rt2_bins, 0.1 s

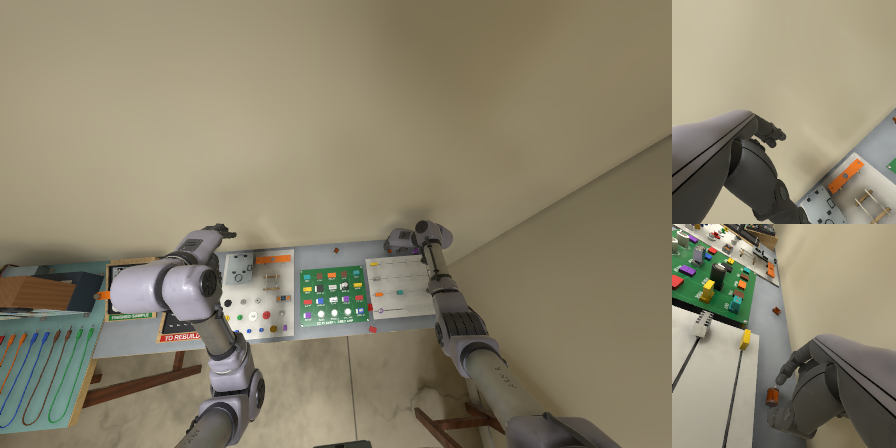R 507 -274 41, 0 1 -100, 45 89 1, 16, tips 15 25 125, 22 68 125, 5 43 74, -11 40 66, -27 38 59. L 428 264 373, 7 6 -100, -99 15 -6, 96, tips 15 12 123, 26 -105 124, 5 -106 125, -16 -106 122, -40 -102 103. Base. Head -6 64. Camera 221 -6 930, 43 -4 -90, -10 -100 0

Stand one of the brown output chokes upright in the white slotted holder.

0 130 131 127 130 128 128 206 128 126 128 128 129 128 128 128 128 128 128 128 128 128 128 128 128 128 128 128 128 0 128 128 128 128 128 128 128 128 128 128 128 128 128 128 128 128 128 128 128 128
